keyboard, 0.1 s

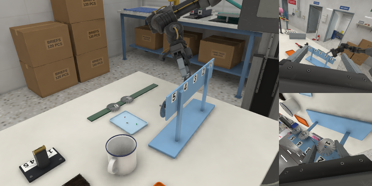R 171 343 732, 13 60 -79, 44 68 59, 59. L 506 61 539, -97 7 24, 24 -7 97, 110. Camera 496, -1 49 87, 100 2 0

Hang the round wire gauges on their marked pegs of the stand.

R> d11 r1 w15 x13
